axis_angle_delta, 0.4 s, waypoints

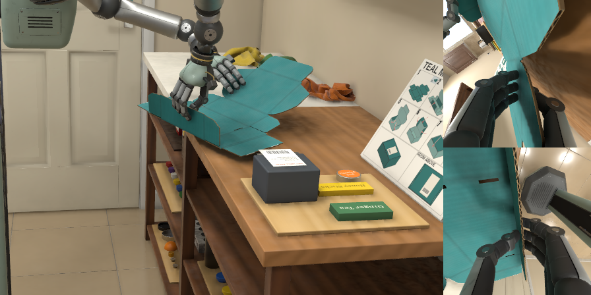R 435 -37 956, -16 15 -98, -93 -35 9, 0, tips 0 -2 144, 23 11 146, 0 13 145, -23 14 146. L 621 171 972, 30 -90 -32, 51 44 -74, 0, tips 0 12 144, 23 -5 146, 0 -4 145, -23 -3 145. Base. Camera 72 -1895 1489, 23 92 -32, 97 -22 5

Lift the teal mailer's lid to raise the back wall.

right position: 0.2 0.1 -1.7; rotation: 0.68 0.72 0.12 0.6; thumb: 0.0 1.8 -1.1; index: 0.0 -1.3 -0.5; middle: 0.0 -1.1 -0.4; ring: 0.0 -1.2 -0.5
left position: -5.7 -2.2 3.1; rotation: 0.34 -0.94 0.00 33.7; thumb: 0.0 -2.3 -1.3; index: 0.0 1.5 -0.7; middle: 0.0 1.1 -0.5; ring: 0.0 0.9 -0.5
base: 0.0 0.0 0.0
